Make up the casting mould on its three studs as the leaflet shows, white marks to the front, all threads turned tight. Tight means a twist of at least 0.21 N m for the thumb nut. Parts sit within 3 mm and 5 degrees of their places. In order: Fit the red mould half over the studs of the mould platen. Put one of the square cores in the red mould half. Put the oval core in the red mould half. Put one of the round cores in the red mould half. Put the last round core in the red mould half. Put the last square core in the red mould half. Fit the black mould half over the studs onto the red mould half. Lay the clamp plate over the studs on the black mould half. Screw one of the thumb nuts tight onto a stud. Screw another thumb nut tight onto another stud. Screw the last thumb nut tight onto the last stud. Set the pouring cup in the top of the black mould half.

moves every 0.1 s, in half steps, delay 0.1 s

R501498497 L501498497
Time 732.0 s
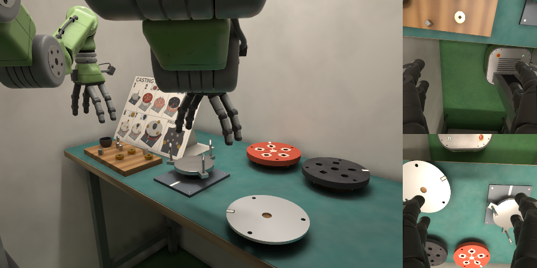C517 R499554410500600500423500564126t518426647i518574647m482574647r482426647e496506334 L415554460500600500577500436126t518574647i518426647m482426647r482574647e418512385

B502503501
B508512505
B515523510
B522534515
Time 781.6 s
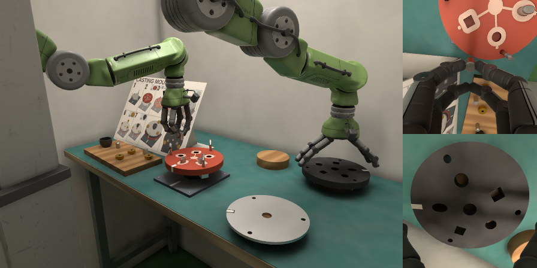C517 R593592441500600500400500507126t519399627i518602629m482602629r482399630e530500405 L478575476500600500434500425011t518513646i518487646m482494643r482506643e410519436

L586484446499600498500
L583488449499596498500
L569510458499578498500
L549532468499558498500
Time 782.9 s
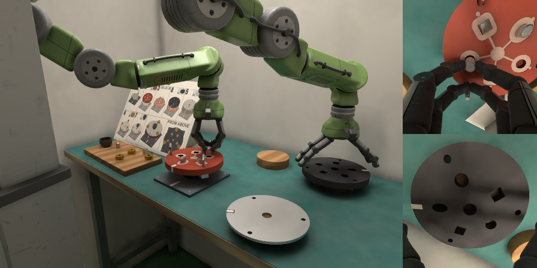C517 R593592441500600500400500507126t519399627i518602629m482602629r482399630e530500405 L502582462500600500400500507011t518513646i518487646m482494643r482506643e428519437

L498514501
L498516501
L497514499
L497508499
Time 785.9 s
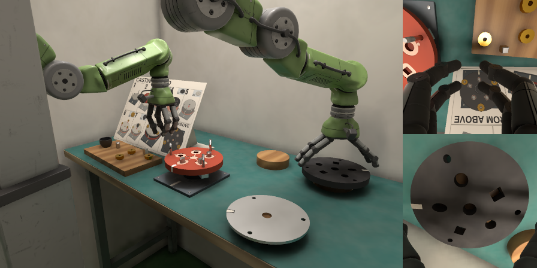C517 R593592441500600500400500507126t519399627i518602629m482602629r482399630e530501405 L460576487501600499429501571026t518521647i518480646m482479647r482521646e404526436

L381524569503556501500
L381524569503556501500
L385522567503556501500
L394524562501552502500
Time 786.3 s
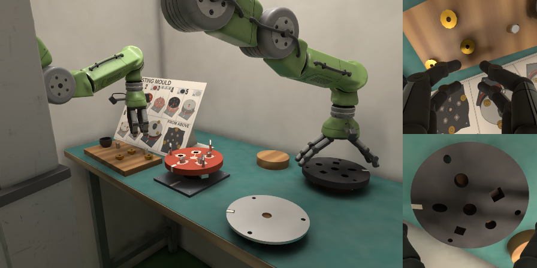C517 R593592441500600500400500507126t519399627i518602629m482602629r482399630e530501405 L435581502501600499464501593026t518521647i518480646m482479647r482521646e398529435

L428534543501534502500
L462540520503518501500
L485528507
hold
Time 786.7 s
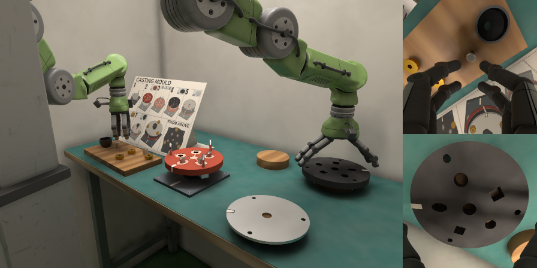C517 R593592441500600500400500507126t519399627i518602629m482602629r482399630e530501405 L420588511501600499490501599026t518521647i518479646m482479647r482521646e396530438

L497500499
hold
L499502498
L499510498
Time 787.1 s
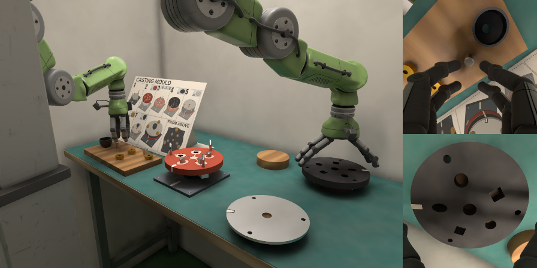C517 R593592441500600500400500507126t519399627i518602629m482602629r482399630e530501405 L419589512500600500490500600026t518521647i518479646m482479647r482521646e396531438

L499520496
L499524496
L499522498
L497514499
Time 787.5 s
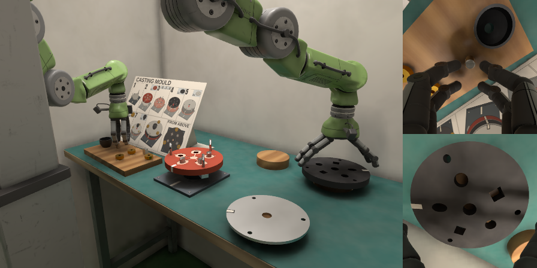C517 R593592441500600500400500507126t519399627i518602629m482602629r482399630e530501405 L419593511500600500490500600026t518521647i518479646m482479647r482521646e396531437

hold
hold
hold
Lt500495500i500505500m500505500r500495500
hold
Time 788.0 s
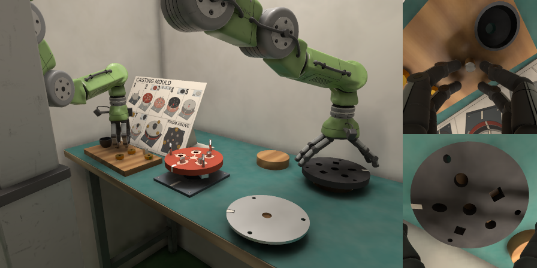C517 R593592441500600500400500507126t519399627i518602629m482602629r482399630e530501405 L419595511500600500490500600026t518521647i518479646m482479647r482521646e396531437

Lt500495500i500505500m500505500r500495500
Lt500495500i500505500m500505500r500495500
Lt500498499i500502499m500502499r500498499
Lt500495498i500508497m500507497r500493497
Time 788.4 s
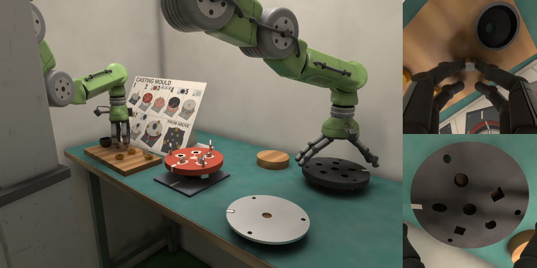C517 R593592441500600500400500507126t519399627i518602629m482602629r482399630e530501405 L419595511500600500490500600014t518515647i518485647m482486647r482514647e396531437

Lt500491496i500513494m500512495r500488495
Lt500489495i500516493m500514494r500486494
L499482498i500515494m500510496r500490496
L501456497t500489496i500515494
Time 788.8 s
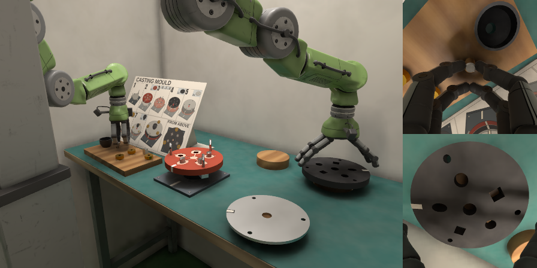C517 R593592441500600500400500507126t519399627i518602629m482602629r482399630e530501405 L419595511500600500490500600011t518513646i518487646m482494643r482506643e396531437

L523442480500494500500
L560444452500486500500
L589454430498480501500
L601466420498476501500
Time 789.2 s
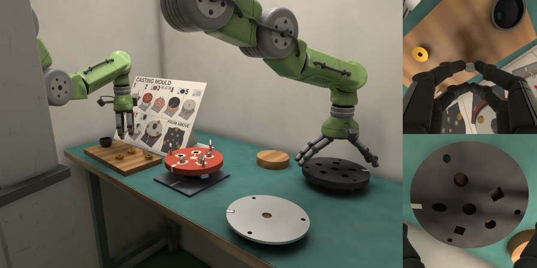C517 R592592441500600500400500507126t519399627i518602629m482602629r482399630e530501405 L428583505500600501484499599011t518513646i518486646m482494643r482506643e396530435

L606472417500474500500
L607474414499474498500
L607474414497476497500
L606474417497476499500
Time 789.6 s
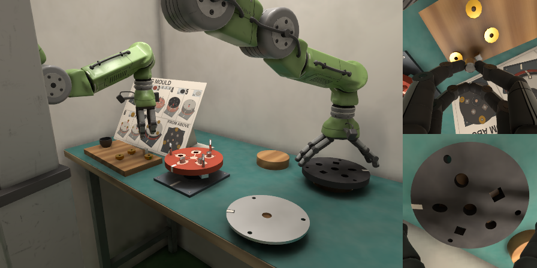C517 R593592441500600500400500507126t519399627i518602629m482602629r482399630e530501405 L451577487499600501465499594011t518513646i518486646m482494643r482506643e398528431

L606474417497474499500
L608474416497474499500
L598488423497478499500
L577516438499482498500
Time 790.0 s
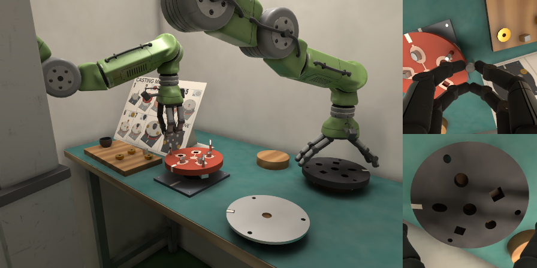C517 R593592441500600500400500507126t519399627i518602629m482602629r482399630e530501405 L474572469499600501449499586011t518513646i518486646m482494643r482506643e406524433

L548538460499488496500
L519550481
L501542496
L496520499
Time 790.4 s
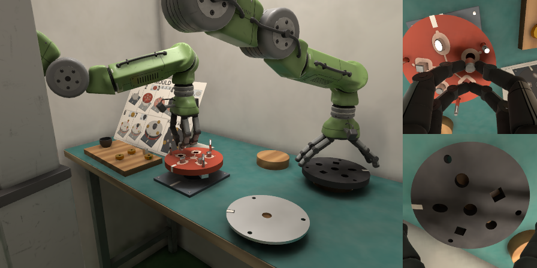C517 R593592441500600500400500507126t519399627i518602629m482602629r482399630e530501405 L483580462499600500443499582011t518513646i518486646m482494643r482506643e412524433

Le505520503
L497500499
Le507514502
hold
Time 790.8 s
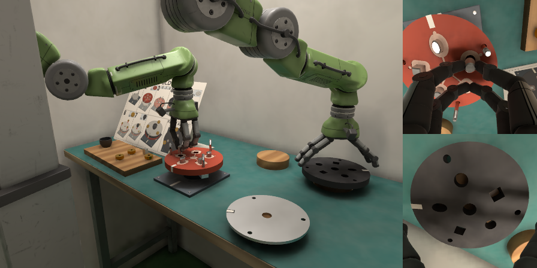C517 R593592441500600500400500507126t519399627i518602629m482602629r482399630e530501405 L483582462500600500443500582011t518513646i518486646m482494643r482506643e411525433

hold
hold
hold
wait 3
L496506499
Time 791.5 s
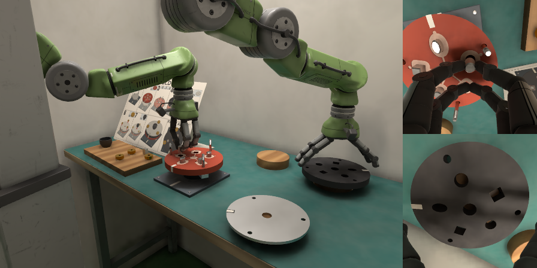C517 R593592441500600500400500507126t519399627i518602629m482602629r482399630e530501405 L483582462500600500443500582011t518513646i518486646m482494643r482506643e411526433

L493514498
L493518498
L497516499
L497510499
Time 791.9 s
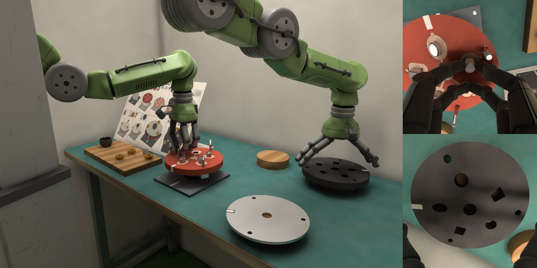C517 R593592441500600500400500507126t519399627i518602629m482602629r482399630e530501405 L483584462500600500443500582011t518513646i518486646m482494643r482506643e411526433

hold
hold
hold
Lt500495498i500508498m500504499r500496499
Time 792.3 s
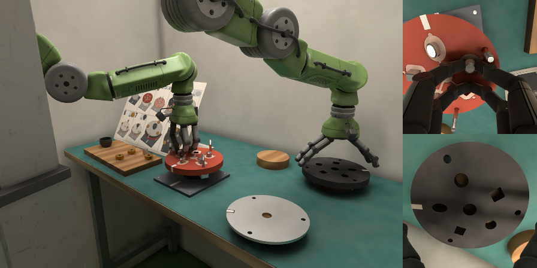C517 R593592441500600500400500507126t519399627i518602629m482602629r482399630e530501405 L483585462500600500443500582011t518513646i518486646m482494643r482506643e411527433

Lt500501500i500501500m500501500r500499500
Li500499500m500499500r500501500
Lt500502500i500498500m500498500r500502500
Lt500502500i500498500m500498500r500502500
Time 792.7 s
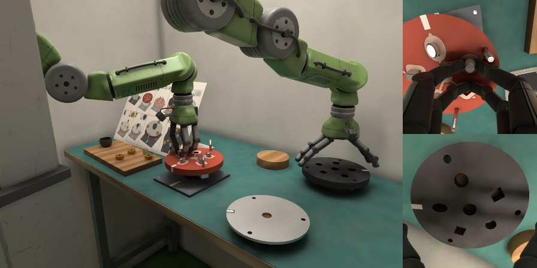C517 R593592441500600500400500507126t519399627i518602629m482602629r482399630e530501405 L483585462500600500443500582013t518514646i518485646m482493644r482507644e411527433

Lt500503500i500497500m500497500r500503500
Lt500507500i500493500m500492501r500508501
Lt500508501i500492501m500490502r500510502
Lt500507501i500492501m500491502r500509502
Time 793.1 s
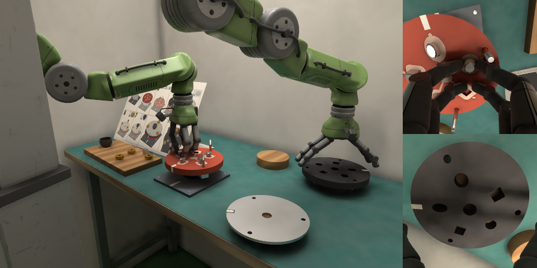C517 R593592441500600500400500507126t519399627i518602629m482602629r482399630e530501405 L483585462500600500443500582021t518518646i518482646m482487644r482513644e411527433

Lt500505501i500493501m500494502r500506502
L498488501i500494501
L498464501t500501501i500498501m500498501r500502501
L485444513500496500500t500497499i500505499m500503499r500496499
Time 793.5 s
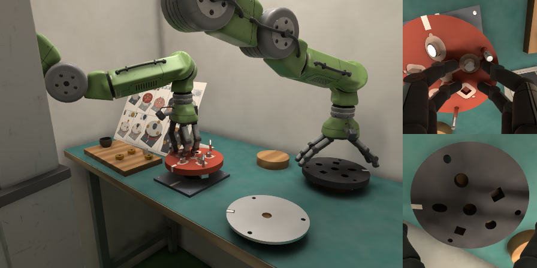C517 R593592441500600500400500507126t519399627i518602629m482602629r482399630e530501405 L483584462500600500443500582034t518524647i518475647m482480646r482520646e411527433

L461440535500490500500t500492498i500513497m500510497r500490497
L436460558500486500500t500498500i500503500m500499500r500501500
L419494576500482500500
L410522582499480503500
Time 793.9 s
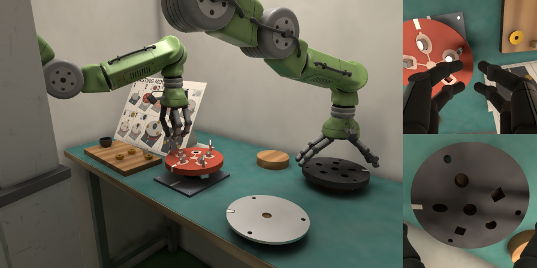C517 R593592441500600500400500507126t519399627i518602629m482602629r482399630e530501405 L473574471501600500437500577022t518519646i518482646m482484645r482516645e407525433

L411536584501480502500
L414542581501480502500
L417542578503482501500
L433542561503486501500
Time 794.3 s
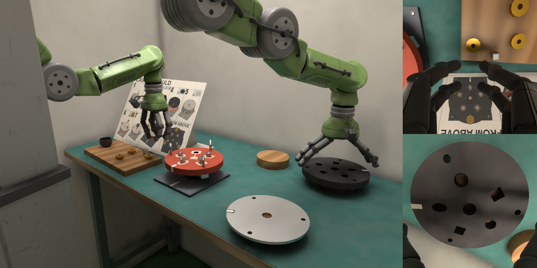C517 R593592441500600500400500507126t519399627i518602629m482602629r482399630e530501405 L455582489500600499426501567026t518521647i518479646m482480646r482520646e402527434

L459542536502490499500
L480532517
L493516504
hold
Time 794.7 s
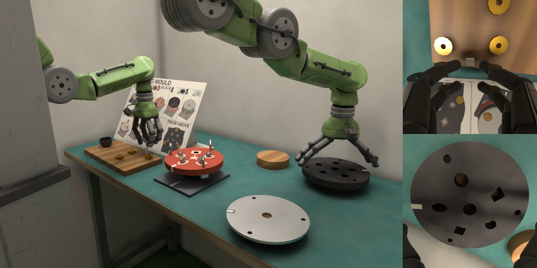C517 R593592441500600500400500507126t519399627i518602629m482602629r482399630e530501405 L447589497500600499422501563026t518521647i518479646m482480646r482520646e400528435

hold
hold
hold
L496510501500496500500
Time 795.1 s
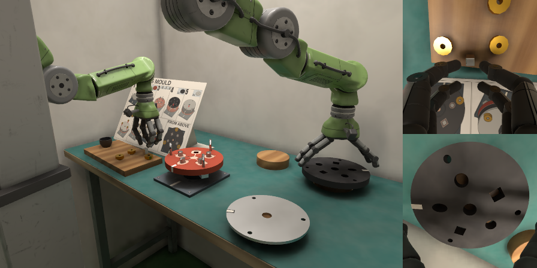C517 R593592441500600500400500507126t519399627i518602629m482602629r482399630e530501405 L447589497500600500422500563026t518521647i518479646m482480646r482520646e400528435

L496522501500494500500
L498526501
L498522501
L497512499
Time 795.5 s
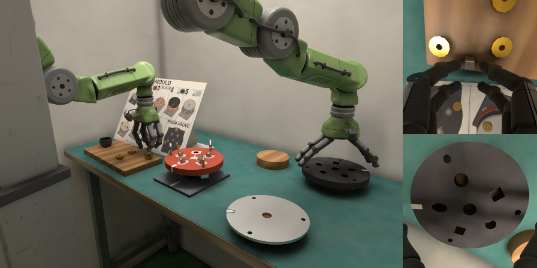C517 R593592441500600500400500507126t519399627i518602629m482602629r482399630e530501405 L447594497500600500420500561026t518521647i518479646m482480646r482520646e400529435

hold
hold
Lt500497500i500502500m500502500r500498500
Lt500495500i500508500m500508500r500492500
Lt500495500i500505500m500504500r500496500
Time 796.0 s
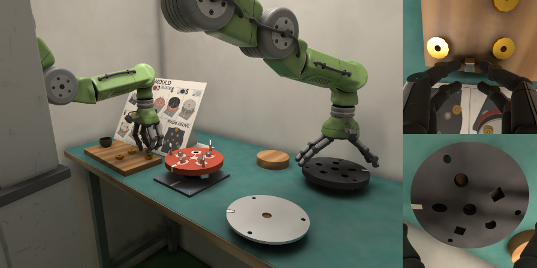C517 R593592441500600500400500507126t519399627i518602629m482602629r482399630e530501405 L447595497500600500420500561023t518519647i518480646m482480646r482519646e400529435

Lt500495500i500505500m500505500r500496500
Lt500495500i500505500m500505500r500496500
Lt500498499i500504499m500504499r500496499
Lt500495498i500509497m500508497r500491497
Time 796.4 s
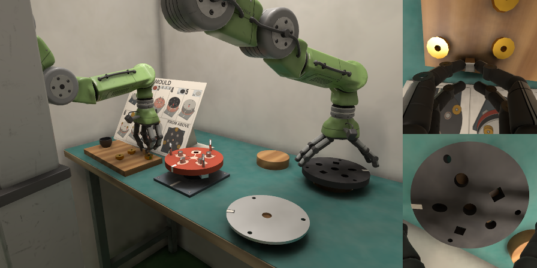C517 R593592441500600500400500507126t519399627i518602629m482602629r482399630e530501405 L447595497500600500420500561012t518513647i518486647m482487646r482513646e400529435

Lt500490495i500515493m500513494r500487494
L497496499t500489495i500516493m500513494r500487494
L499474498t500488495i500516493m500510496r500490496
L507450496500498500500
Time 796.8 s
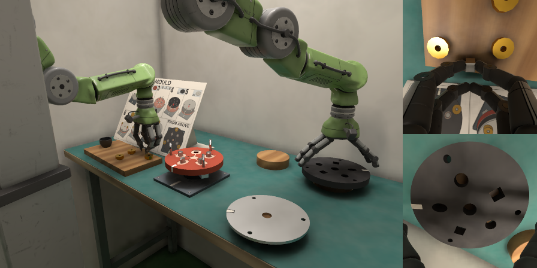C517 R593592441500600500400500507126t519399627i518602629m482602629r482399630e530501405 L447594497500600500420500561009t518513646i518488646m482494643r482506643e400529435

L535444479500486500500
L569448458500476500500t500489496
L592458444500470500500
L602468439498466501500
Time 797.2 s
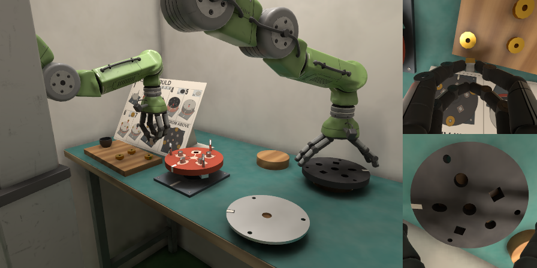C517 R593592441500600500400500507126t519399627i518602629m482602629r482399630e530501405 L457583491500600501414500550009t518512646i518488646m482494644r482506644e402527436

L606474438498464501500
L608476437499462498500
L602480439499464498500
L592488444499468498500
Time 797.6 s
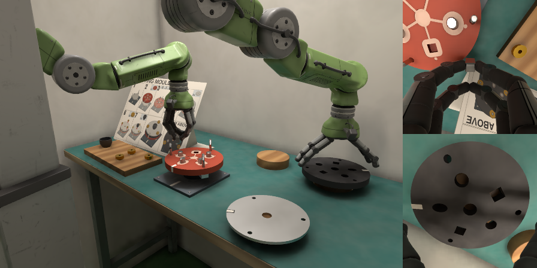C517 R593592441500600500400500507126t519399627i518602629m482602629r482399630e530501405 L481578478499600501403499525009t518512646i518488646m482494644r482506644e413522438

L558512463499480498500
L522532485499492498500
L503528495
hold
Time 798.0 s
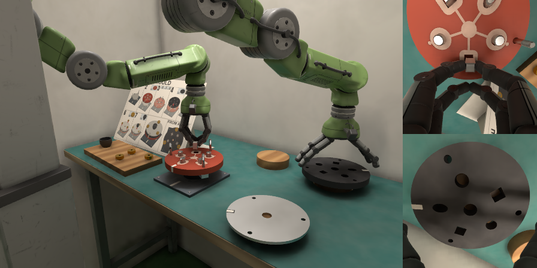C517 R593592441500600500400500507126t519399627i518602629m482602629r482399630e530501405 L491580471499600501401499513009t518512646i518488646m482494644r482506644e421520438

L496500499499500498500
hold
L497500499
L499506498
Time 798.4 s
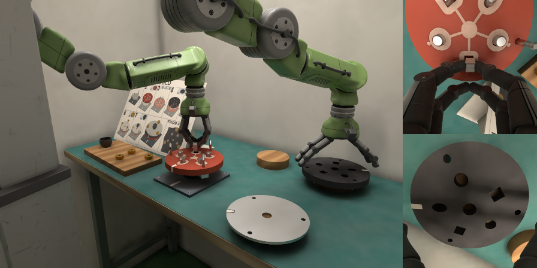C517 R593592441500600500400500507126t519399627i518602629m482602629r482399630e530501405 L491582471500600500401500513009t518512646i518488646m482494644r482506644e421520438

L499514498499498498500
L499518498
L496518499
L497508499500500500500
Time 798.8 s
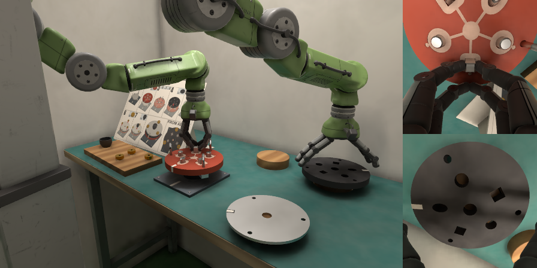C517 R593592441500600500400500507126t519399627i518602629m482602629r482399630e530501405 L492585471500600500401500512009t518512646i518488646m482494644r482506644e421521438

L497502499
hold
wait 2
L498498501
hold
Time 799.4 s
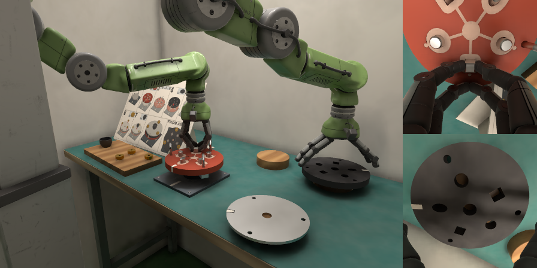C517 R593592441500600500400500507126t519399627i518602629m482602629r482399630e530501405 L492585471500600500401500512009t518512646i518488646m482494644r482506644e421521438

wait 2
L497500499t500493498i500510497m500505498r500495498
Lt500499500i500502500m500501500r500499500
Lt500501500i500499500m500499500r500501500
Lt500502500i500499500m500499500r500501500
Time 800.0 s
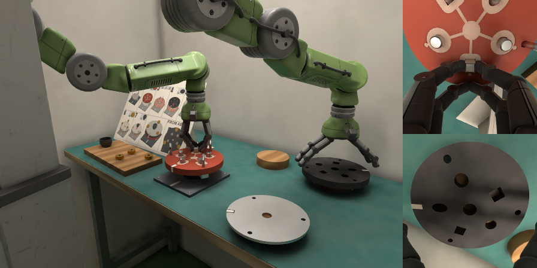C517 R593592441500600500400500507126t519399627i518602629m482602629r482399630e530501405 L492585471500600500401500512010t518513647i518487647m482494644r482506644e421521439

Lt500502500i500498500m500498500r500502500
Lt500503500i500497500m500497500r500503500
Lt500508500i500492500m500491501r500509501
Lt500509500i500491500m500490501r500510501
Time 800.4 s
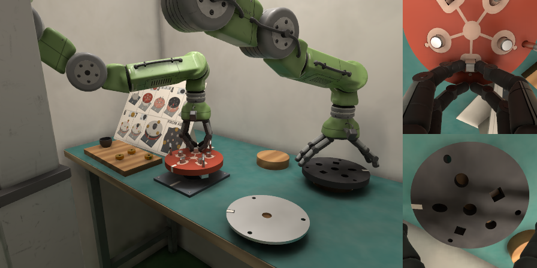C517 R593592441500600500400500507126t519399627i518602629m482602629r482399630e530501405 L492585471500600500401500512013t518514646i518486646m482491644r482509644e421521439

Lt500509500i500491500m500491501r500509501
Li500493500m500494501r500506501
L497490499
L496466499t500499501i500500501m500498501r500502501
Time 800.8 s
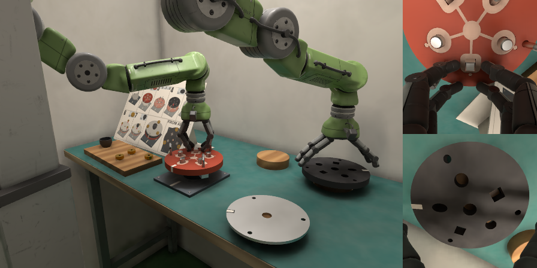C517 R593592441500600500400500507126t519399627i518602629m482602629r482399630e530501405 L492585471500600500401500512031t518524646i518477646m482481646r482519646e421521438

L486448509500514500500t500496499i500506499m500505499r500495499
L458448528500548500500t500500501i500500501m500499500r500501500
L436458545500578500500t500499500i500501500m500500501r500500501
L423476555501594502500t500495499i500506499m500505499r500495499
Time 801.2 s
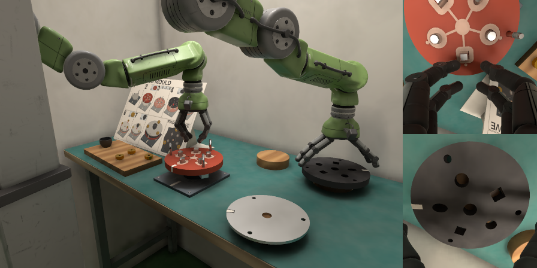C517 R593592441500600500400500507126t519399627i518602629m482602629r482399630e530501405 L488577473500600500404500528028t518522646i518478646m482482646r482518646e419520439

L420488560501600502500t500499500i500501500m500499500r500501500
L420494560500602500500t500499500m500498500r500503500
L420494559500602500500t500501501i500498501m500496501
L418492559501602502500r500502501
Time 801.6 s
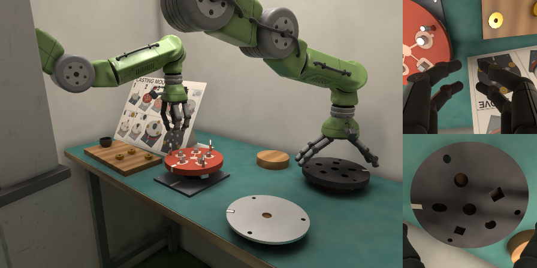C517 R593592441500600500400500507126t519399627i518602629m482602629r482399630e530501405 L472573486501600500447501585025t518521646i518480646m482481646r482519646e411522439

L419492557503600501500
L423492555503598501500
L429494549501588502500
L447496538501568502500
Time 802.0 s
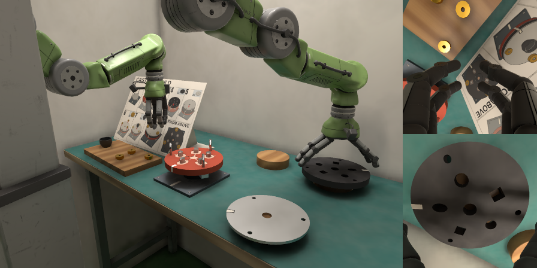C517 R593592441500600500400500507126t519399627i518602629m482602629r482399630e530501405 L455571499501600500519500598026t518521647i518479647m482480647r482521647e406525441

R498502501500502500500 L466496525502544499500
R498514501 L484498509502522499500
R497522499 L494498500501506502500
R499524496e508512504 Le503496503
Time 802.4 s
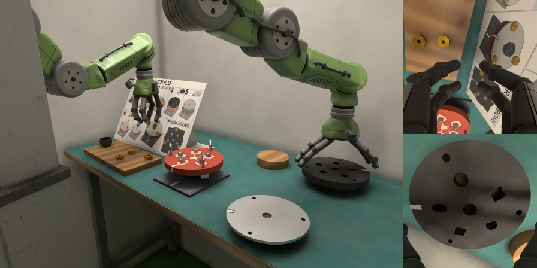C517 R593593441500600500400500508126t519399627i518602629m482602629r482399630e531501405 L447571505501600500552500585026t518521647i518479647m482480647r482521647e404526442

R499520498
L499500498
hold
R495498497
